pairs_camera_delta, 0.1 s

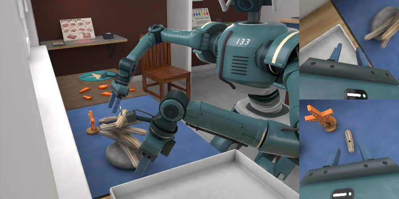R -173 38 1201, -35 92 17, -40 -31 86, 56. L -16 180 708, -35 80 49, 38 -35 85, 44. Base. Camera 538, -5 -93 -37

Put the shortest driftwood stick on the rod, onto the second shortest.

R: position x=-8 y=+18 z=+5 rotation rx=+0.5 ry=+0.1 rz=-0.2 | L: position x=+0 y=+0 z=+0 | base forward=+0 left=+0 turn_left=+0.0
